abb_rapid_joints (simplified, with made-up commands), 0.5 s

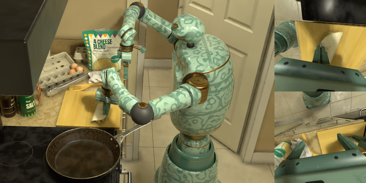R joints 130 17 -96 105 -95 105 -128, 404 -21 156, 0 0 -100, 0 100 0, 110. L joints 101 42 -87 109 122 -109 2, 496 173 33, 9 -2 -100, 98 -16 9, 3. Torso joints 270. Camera 413 1670 1171, -4 -83 -56, -100 1 4
T_ROB_R: MoveAbsJ [129.5,17.1,-95.5,104.6,-95.1,104.6,-127.6], v10, fine, tool0;
T_ROB_R: g_MoveTo 110.0;
T_ROB_L: MoveAbsJ [100.9,42.3,-87.2,108.9,122.1,-109.0,2.0], v10, fine, tool0;
T_ROB_L: g_MoveTo 3.0;
Set_torso [269.7];

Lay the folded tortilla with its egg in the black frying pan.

T_ROB_L: MoveAbsJ [105.2,39.0,-88.1,101.3,131.7,-113.9,0.5], v80, fine, tool0;
T_ROB_L: g_MoveTo 69.7;
